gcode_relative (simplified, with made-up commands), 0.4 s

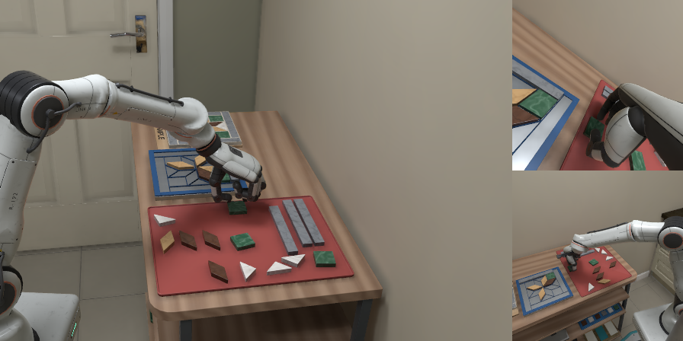R 535 456 25, 0 0 -100, 98 19 0, 11, tips 25 43 155, 24 90 157, 9 61 105, -14 57 93, -31 55 85. Base. Camera 520 -858 891, 4 86 -50, 100 -1 6

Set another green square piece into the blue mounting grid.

G91 G1 X0.2 Y-0.3 Z-1.8 A0.0 B0.0 C-0.3 S19.7
M100 (thumb) -1.0 -7.8 -0.1
M100 (index) -0.7 8.1 -0.8
